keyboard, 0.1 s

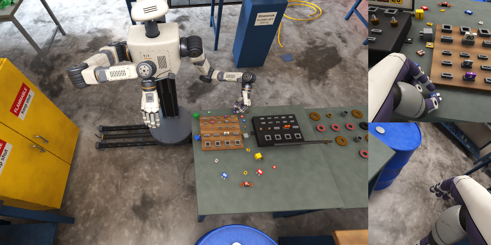R -159 799 508, 0 100 0, 5 0 -100, 96, tips 15 -12 123, 21 106 124, 4 106 125, -13 107 122, -28 104 102. L 297 1115 737, -58 77 -28, -44 0 90, 2, tips 15 -34 124, 16 -59 126, 6 -44 75, -10 -40 66, -21 -39 60. Base. Camera 2019, -3 86 50, 100 4 0

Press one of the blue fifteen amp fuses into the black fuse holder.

L> d1 f1 x1
